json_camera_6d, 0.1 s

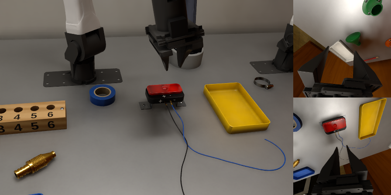R 53 -70 623, 18 86 49, 96 -25 9, 26. L 500 -27 630, -5 96 27, 70 -16 70, 75. Camera 453, 8 -79 -60
{"right": {"position": [0.053, -0.070, 0.623], "rotation": [-0.199, -0.452, 0.870, 0.964, -0.252, 0.089], "gripper": 0.026}, "left": {"position": [0.500, -0.027, 0.630], "rotation": [-0.714, -0.222, 0.664, 0.698, -0.160, 0.698], "gripper": 0.075}}

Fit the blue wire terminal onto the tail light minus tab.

{"right": {"position": [0.046, -0.088, 0.617], "rotation": [-0.175, -0.383, 0.907, 0.942, -0.334, 0.041], "gripper": 0.030}, "left": {"position": [0.500, -0.027, 0.630], "rotation": [-0.714, -0.222, 0.664, 0.698, -0.160, 0.698], "gripper": 0.075}}
